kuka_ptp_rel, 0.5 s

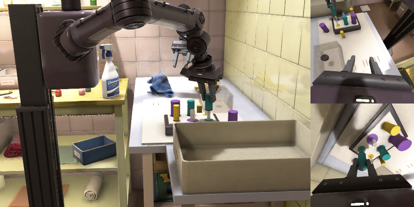R joints 125 52 -124 110 -60 12 108, 523 -201 134, 25 20 -95, -65 76 0, 27. L joints 125 40 -134 84 -57 68 -158, 500 178 186, -31 -58 -75, -88 48 0, 43. Torso joints 666. Base. Camera 185 -1326 457, 12 95 -28, 99 -13 -2

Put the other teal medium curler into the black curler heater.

R: PTP_REL {A1 -4.06, A2 0.11, A3 -0.86, A4 -0.11, A5 2.98, A6 -3.50, A7 -0.79}
R: GRIP(20.6)
